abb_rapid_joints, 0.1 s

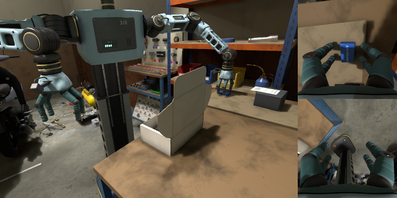R joints 110 87 -118 137 -95 84 -10, 329 -294 1031, 0 0 -100, -50 -86 0, 87, tips 19 -52 131, 19 52 132, -19 51 131, -19 -51 131. L joints 27 98 -68 85 -77 50 84, 298 601 887, 0 0 -100, -16 99 0, 62, tips 18 39 131, 19 -39 131, -19 -39 131, -19 39 131. Torso joints 796. Base. Camera 867 -290 1257, -79 47 -39, 53 85 -6
T_ROB_R: MoveAbsJ [110.0,87.1,-117.5,137.0,-94.7,83.8,-9.9], vmax, fine, tool0;
T_ROB_R: g_MoveTo 87.0;
T_ROB_R: Set_thumb [18.7,-51.5,131.0];
T_ROB_R: Set_index [18.6,51.7,131.6];
T_ROB_R: Set_middle [-18.6,51.0,131.4];
T_ROB_R: Set_ring [-18.6,-51.3,131.3];
T_ROB_L: MoveAbsJ [27.0,97.5,-68.2,85.3,-77.1,50.3,83.9], vmax, fine, tool0;
T_ROB_L: g_MoveTo 61.7;
T_ROB_L: Set_thumb [18.5,38.9,131.1];
T_ROB_L: Set_index [18.6,-39.0,131.2];
T_ROB_L: Set_middle [-18.6,-38.9,131.4];
T_ROB_L: Set_ring [-18.6,38.7,131.2];
Set_torso [795.6];
Set_base [0.0,0.0,0.0];

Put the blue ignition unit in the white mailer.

T_ROB_R: MoveAbsJ [110.0,87.2,-117.5,137.1,-94.8,83.9,-10.0], vmax, fine, tool0;
T_ROB_R: g_MoveTo 86.9;
T_ROB_R: Set_thumb [18.7,-51.2,131.0];
T_ROB_R: Set_index [18.6,52.0,131.5];
T_ROB_R: Set_middle [-18.6,51.4,131.4];
T_ROB_R: Set_ring [-18.6,-51.6,131.3];
T_ROB_L: MoveAbsJ [26.5,96.2,-68.6,84.3,-77.8,49.2,83.9], vmax, fine, tool0;
T_ROB_L: Set_thumb [18.5,39.1,131.1];
T_ROB_L: Set_index [18.6,-39.4,131.2];
T_ROB_L: Set_middle [-18.6,-39.3,131.4];
T_ROB_L: Set_ring [-18.6,39.0,131.2];
Set_base [-0.1,0.1,0.0];
